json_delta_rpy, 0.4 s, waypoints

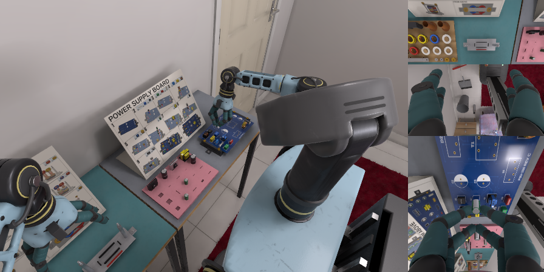R 465 -389 103, -2 32 -95, -100 -2 1, 10, tips 19 -13 131, 19 14 130, -19 6 128, -19 -6 128. L 383 281 319, 0 0 -100, 0 -100 0, 112, tips 19 66 131, 19 -66 131, -19 -66 131, -19 66 131. Base. Camera 70 247 814, 41 -55 -73, -79 -61 2

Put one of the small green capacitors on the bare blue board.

{"right": {"position": {"x": 7.6, "y": -107.9, "z": 0.0}, "rotation": {"roll": -0.6, "pitch": -0.8, "yaw": -0.4}, "grip": 0.00, "thumb": {"thumb_x": 0.0, "thumb_y": 9.6, "thumb_z": -4.0}, "index": {"index_x": 0.0, "index_y": -16.3, "index_z": -7.5}, "middle": {"middle_x": 0.0, "middle_y": -7.6, "middle_z": -3.7}, "ring": {"ring_x": 0.0, "ring_y": 7.6, "ring_z": -3.7}}, "left": {"position": {"x": 0.4, "y": 0.7, "z": -0.3}}, "base": {"forward": 0.1, "left": -0.2, "turn_left": 0.0}}
